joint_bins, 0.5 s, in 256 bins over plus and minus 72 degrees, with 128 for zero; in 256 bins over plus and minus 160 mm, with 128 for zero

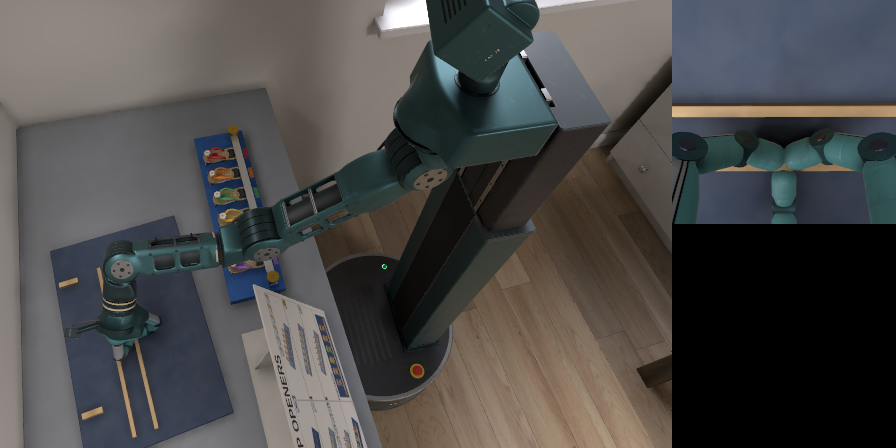R joints -2 52 46 38 -79 111, 678 83 7, 7 1 -100, -36 -93 -4, 6, tips 0 -9 134, 8 5 134, -14 8 136. Torso joints 579. Base. Camera 419 488 1135, -19 -46 -87, -97 24 9

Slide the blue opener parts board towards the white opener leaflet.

120 132 119 126 137 132 0 128 128 128 128 128 128 128 128 128 128 128 128 128
